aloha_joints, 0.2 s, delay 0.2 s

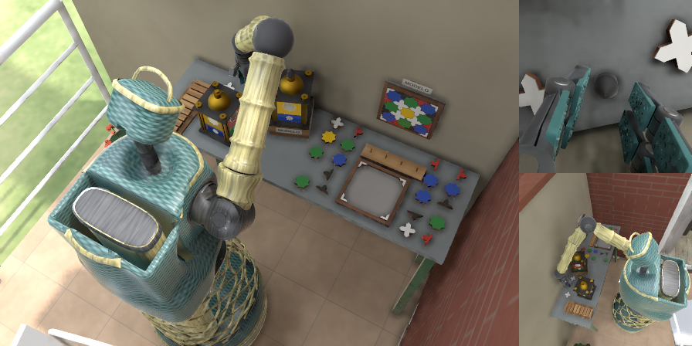R joints 132 -4 34 100 -34 -42 84, 693 100 61, 0 0 -100, 51 86 0, 40. Torso joints 618. Base. Camera -401 -694 1678, 40 29 -87, 49 -87 -6
[2.306, -0.074, 0.591, 1.738, -0.591, -0.733, 1.468, 0.36, 0.618, 0.000, 0.000, 0.000]

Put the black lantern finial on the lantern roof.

[2.270, -0.097, 0.566, 1.736, -0.601, -0.686, 1.477, 0.36, 0.617, 0.000, 0.000, 0.000]
